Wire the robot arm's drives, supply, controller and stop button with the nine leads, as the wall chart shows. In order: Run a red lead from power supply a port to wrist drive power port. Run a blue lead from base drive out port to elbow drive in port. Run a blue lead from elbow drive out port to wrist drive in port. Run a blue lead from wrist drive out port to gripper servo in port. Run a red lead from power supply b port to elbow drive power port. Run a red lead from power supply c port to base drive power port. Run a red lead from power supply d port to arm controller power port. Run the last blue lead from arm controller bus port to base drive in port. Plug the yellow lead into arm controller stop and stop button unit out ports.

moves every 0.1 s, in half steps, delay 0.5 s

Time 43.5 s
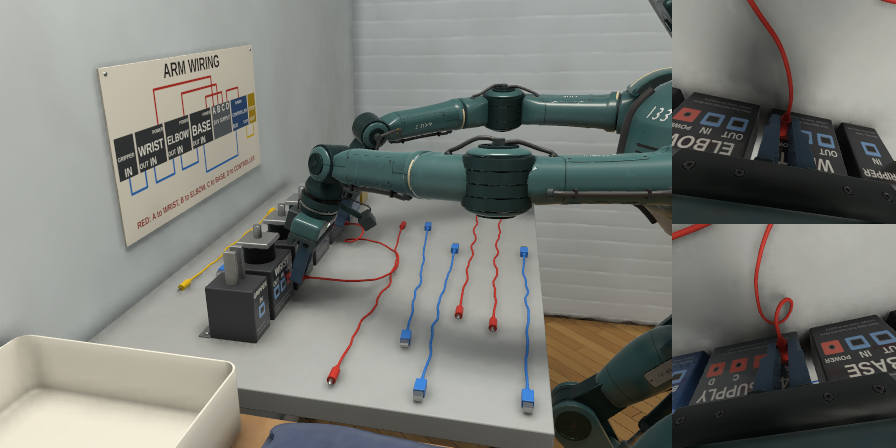C519 R498608560469595510470501405011e588551572 L477607490469594510470500405011e545550430

R502498496 L503500499
R505500496 L505500498
R505498496499500502500
hold
hold
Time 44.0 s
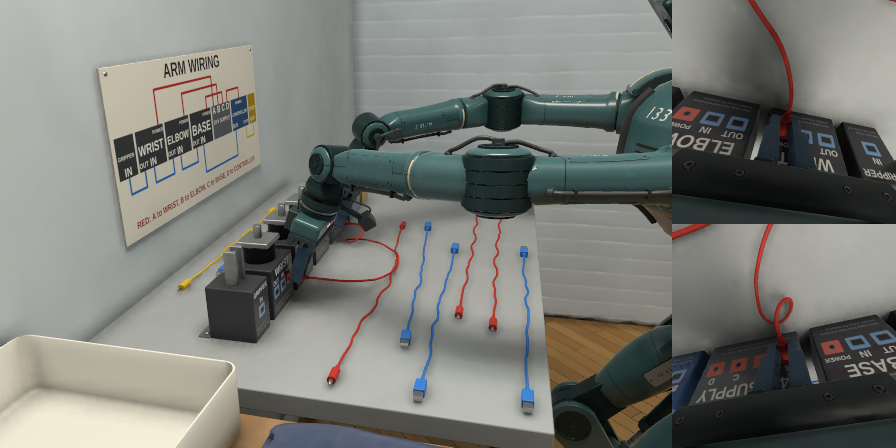C519 R498608560469595510470501405011e587551572 L477607490468594510470500405011e545550429

R502498496498500499510 L504500500498500499510
R502498496498500499507 L503498499498500499507
R504492497 L503492499
R507484499 L506484497
R521468495500504500500 L520468488500496500500
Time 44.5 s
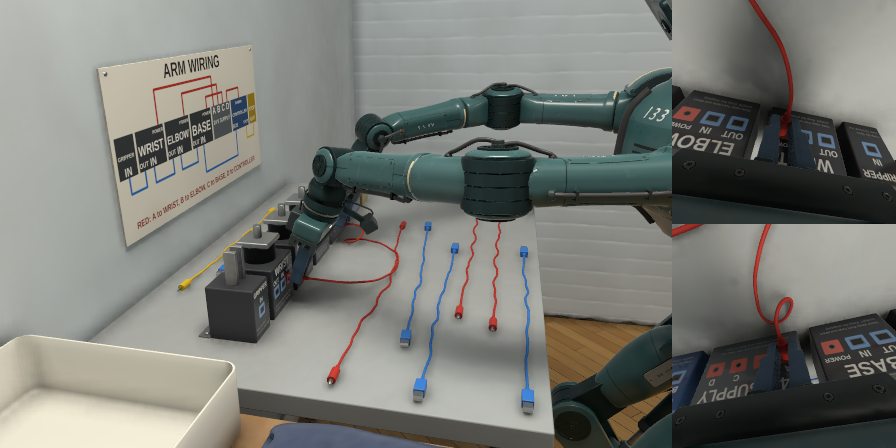C519 R498608560466593511470500405011e589550575 L477607490465593512470501405011e545549426

R540456489501510498500 L535456476500488500500
R560468484501522498500 L548466455500476500500e511464440
R573488482500532500500e524470535 L558488440501468498500e514474430
R578500480500538500500 L563500431501462498500
R579498478501538498503 L564500430498460499503
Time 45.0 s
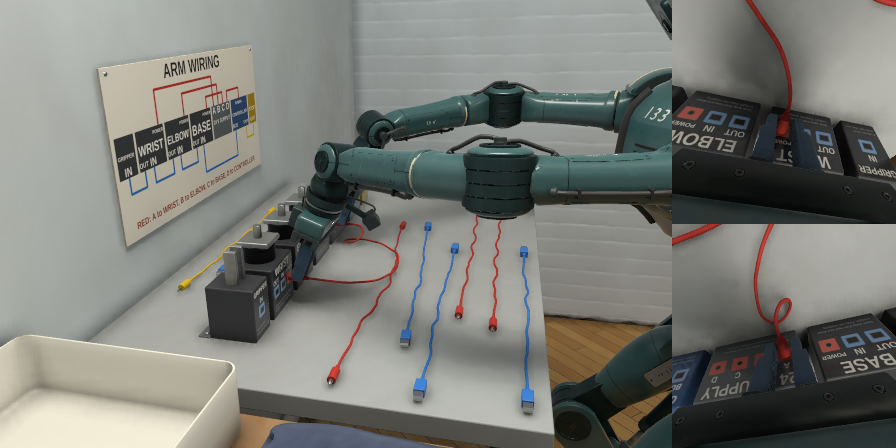C519 R500606559466594510470499405018e589549575 L479605490466593511470500405018e545548426

R579500478501538498500 L563500431498462499500
R578500480498540499500 L563502431499462497500
R579502478498540499500 L564502430499460497500
R579500478499538497500 L564500430498460499500
R579500478501538498500 L563500431500462500500
